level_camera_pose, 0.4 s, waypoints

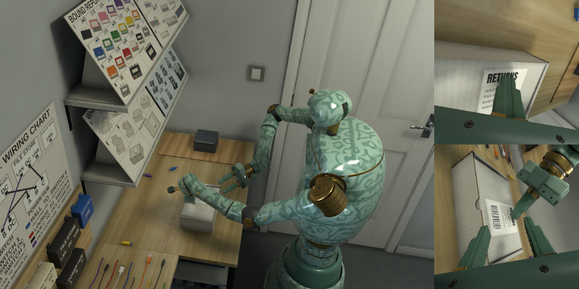R 86 1248 1320, -84 33 -43, -39 -92 6, 50. L -48 1284 1294, 6 84 54, 13 -54 83, 0. Base. Camera 1375, 3 61 79, 100 -5 0
R521812580416533457461408506050 L488821573506584554513446583000 B500500500

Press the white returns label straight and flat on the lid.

R534802586415531457463407505069 L496822572506584554513446583000
